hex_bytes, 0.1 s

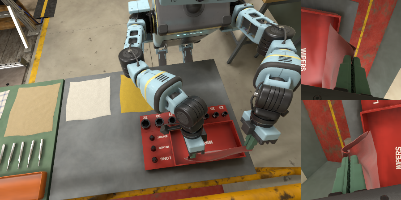R 120 589 49, 14 87 -47, -10 49 87, 2. L 327 587 77, 1 87 -50, 11 -50 -86, 3. Base. Camera 775, -5 91 41, 100 6 0

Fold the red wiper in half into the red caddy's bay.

80482784F800800800F698037DC84A800800800F61800800800
